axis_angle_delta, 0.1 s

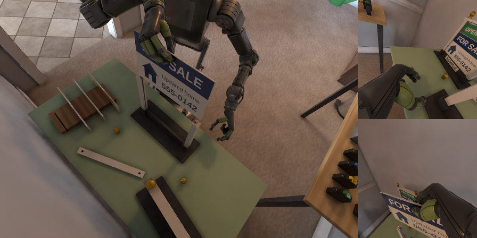R 503 138 558, 29 71 -64, 96 -19 22, 0, tips 15 38 124, 22 53 125, 4 51 124, -12 48 120, -28 51 109. L 456 393 116, 67 -47 -57, -48 -86 14, 47, tips 15 -16 124, 24 -78 126, 6 -78 125, -10 -40 66, -21 -39 59. Base. Camera 867 275 961, -43 -9 -90, -38 92 10

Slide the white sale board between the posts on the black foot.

right position: 0.0 0.0 -0.6; rotation: -0.75 0.13 0.64 1.6; gripper: 0.0; thumb: -0.2 2.6 -1.2; index: -0.2 -1.3 -0.6; middle: 0.1 -0.6 -0.3; ring: 0.1 -0.5 -0.3; little: 0.0 0.0 0.0
left position: 0.0 0.0 0.0; rotation: 1.00 -0.02 -0.03 0.1; thumb: 0.0 0.0 0.0; index: 0.0 -0.1 0.0; middle: 0.0 -0.1 0.0; ring: 0.0 0.0 0.0; little: 0.0 0.0 -0.1
base: 0.0 0.0 0.0
